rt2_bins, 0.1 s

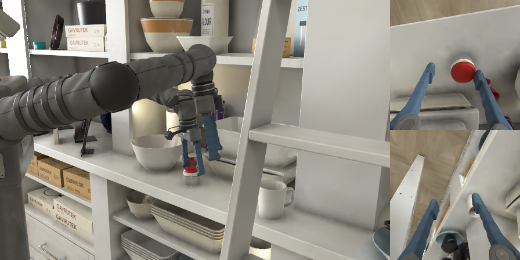R 625 -220 231, 17 -8 -98, 41 91 0, 78. L 653 99 70, 13 4 -99, -27 96 1, 91. Camera 283 -1184 534, 27 93 -23, 96 -28 0

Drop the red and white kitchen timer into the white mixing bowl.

0 128 128 128 128 128 128 95 124 128 146 143 133 129 70
